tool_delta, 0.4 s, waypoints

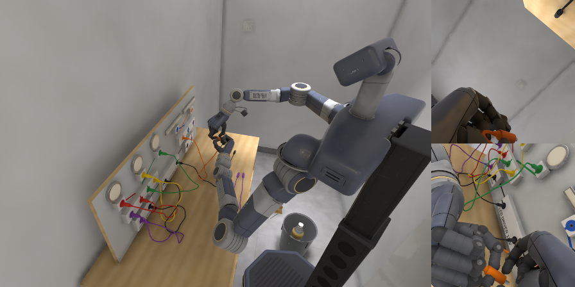R 22 683 972, -3 100 4, -82 0 -57, 7, tips 18 30 106, 19 61 107, 7 45 63, -10 43 56, -22 42 51. L 30 672 964, -53 -23 82, -84 0 -55, 0, tips 17 -35 106, 18 -57 108, 7 -43 65, -10 -41 58, -22 -40 52. Base. Camera 878, 1 59 80, 100 -2 0

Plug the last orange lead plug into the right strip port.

R491500477500500500504t499498500i499505500m500499510r500497508l501497508 L500499500500500500501t501489494i502511493m500499498r500500500l500500500 B500500500
